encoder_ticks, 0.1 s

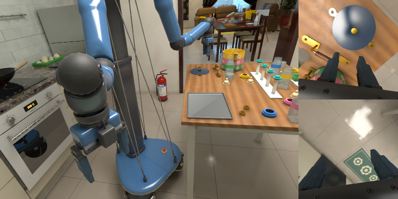R joints 37 29 85 0 -114 -37, 491 -525 201, 0 0 -100, 0 100 0, 94. L joints 77 13 98 0 -112 -19, 180 632 143, 0 0 -100, -84 54 0, 40. Torso joints 803. Base. Camera 787 -650 519, -63 61 -48, 73 67 -10
2469,2380,3015,2048,749,1627,94,2920,2202,3168,2050,772,1827,40,803,0,0,2048

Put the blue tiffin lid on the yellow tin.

2469,2380,3015,2048,749,1627,94,2932,2173,3178,2049,790,1718,40,803,0,0,2048
